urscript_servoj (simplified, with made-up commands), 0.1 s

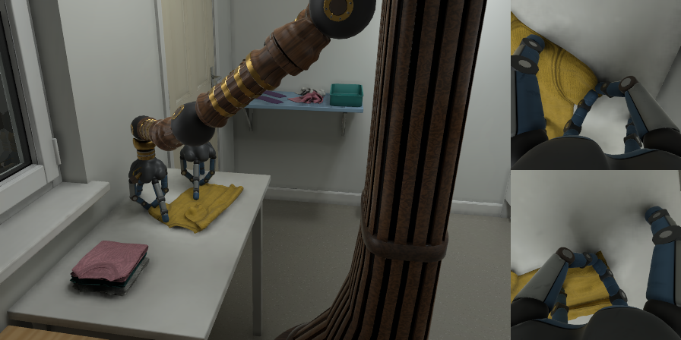R joints 60 69 -122 95 63 -62 -143, 587 -343 813, 1 0 -100, -98 -20 -1, 0, tips 0 -9 173, 116 0 176, 0 4 171, -125 0 174. L joints -7 49 -66 49 45 -79 -83, 696 -131 813, 0 1 -100, 71 71 1, 0, tips 0 12 174, 119 0 175, 1 -7 172, -127 0 173. Torso joints 509. Base. Camera 85 1178 1521, 17 -91 -38, -98 -18 -1
right: servoj([1.0529, 1.2059, -2.1330, 1.6603, 1.0921, -1.0829, -2.5037])
right: rq_move(255)
right: set_thumb([0.000, -0.009, 0.173])
right: set_index([0.116, 0.000, 0.176])
right: set_middle([0.000, 0.004, 0.171])
right: set_ring([-0.125, 0.000, 0.174])
left: servoj([-0.1145, 0.8598, -1.1593, 0.8612, 0.7808, -1.3794, -1.4553])
left: rq_move(255)
left: set_thumb([0.000, 0.012, 0.174])
left: set_index([0.119, 0.000, 0.175])
left: set_middle([0.001, -0.007, 0.172])
left: set_ring([-0.127, 0.000, 0.173])
set_torso([0.509])
set_base([0.000, 0.000, 0.0000])

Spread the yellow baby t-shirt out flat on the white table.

right: servoj([1.0503, 1.2053, -2.1345, 1.6563, 1.0923, -1.0846, -2.5041])
right: set_thumb([0.000, 0.004, 0.163])
right: set_index([0.115, 0.000, 0.177])
right: set_middle([0.000, -0.017, 0.155])
right: set_ring([-0.128, 0.000, 0.171])
left: servoj([-0.1070, 0.8543, -1.1607, 0.8738, 0.7771, -1.3775, -1.4525])
left: set_thumb([0.000, -0.003, 0.164])
left: set_index([0.116, 0.000, 0.176])
left: set_middle([0.001, 0.014, 0.156])
left: set_ring([-0.129, 0.000, 0.171])
set_base([0.000, 0.000, 0.0003])
